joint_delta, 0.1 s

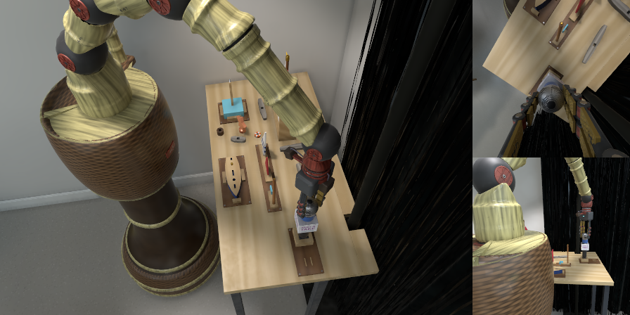R joints 10 38 26 74 0 42 16, 690 -119 222, -1 1 -100, 46 89 0, 49. Torso joints 416. Camera 710 -625 1098, -24 56 -80, 95 30 -7

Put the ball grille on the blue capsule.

R500502500498499504781491
